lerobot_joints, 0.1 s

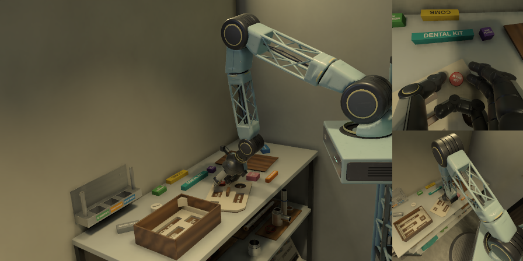R joints 28 60 -8 125 -1 -44 98, 570 -382 37, 49 -41 -77, -61 -79 3, 44, tips 0 -37 176, 30 32 179, 0 31 178, -30 -25 119. Torso joints 679. Camera 395 1313 838, 16 -94 -31, -99 -14 -6
{"j1.pos": 28.0, "j2.pos": 60.2, "j3.pos": -8.0, "j4.pos": 124.6, "j5.pos": -0.6, "j6.pos": -43.8, "j7.pos": 98.2, "grip.pos": 29, "thumb_x.pos": 0.0, "thumb_y.pos": -37.1, "thumb_z.pos": 175.9, "index_x.pos": 30.3, "index_y.pos": 32.0, "index_z.pos": 178.5, "middle_x.pos": 0.0, "middle_y.pos": 30.6, "middle_z.pos": 178.3, "ring_x.pos": -30.3, "ring_y.pos": -25.2, "ring_z.pos": 119.0, "t1.pos": 679.3}

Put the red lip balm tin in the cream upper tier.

{"j1.pos": 27.6, "j2.pos": 58.7, "j3.pos": -8.0, "j4.pos": 125.6, "j5.pos": 0.5, "j6.pos": -43.0, "j7.pos": 98.2, "grip.pos": 29, "thumb_x.pos": 0.0, "thumb_y.pos": -37.0, "thumb_z.pos": 176.2, "index_x.pos": 30.3, "index_y.pos": 32.0, "index_z.pos": 178.5, "middle_x.pos": 0.0, "middle_y.pos": 30.8, "middle_z.pos": 178.2, "ring_x.pos": -30.3, "ring_y.pos": -25.3, "ring_z.pos": 119.8, "t1.pos": 679.3}
